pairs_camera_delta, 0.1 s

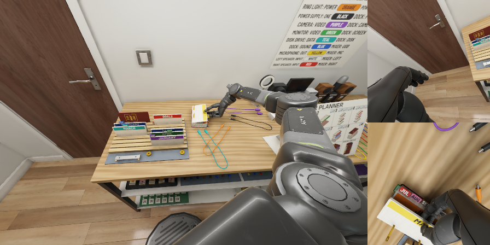R 151 -69 803, -93 21 29, 35 68 65, 7, tips 15 36 124, 24 58 126, 7 58 126, -10 43 56, -22 42 51. L -430 84 57, -2 70 71, 50 62 -61, 96, tips 15 12 123, 21 -106 124, 4 -106 125, -13 -107 122, -28 -104 102. Base. Head -30 44. Camera 582, 1 -70 -71

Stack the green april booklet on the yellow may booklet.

R: position x=+8 y=+1 z=-1 thumb thumb_x=+0 thumb_y=+0 thumb_z=+0 index index_x=+0 index_y=+0 index_z=+0 middle middle_x=+0 middle_y=+0 middle_z=+0 ring ring_x=+0 ring_y=-1 ring_z=+0 little little_x=+1 little_y=+0 little_z=+1 | L: position x=+0 y=+0 z=+0 | base forward=+0 left=+0 turn_left=+0.0
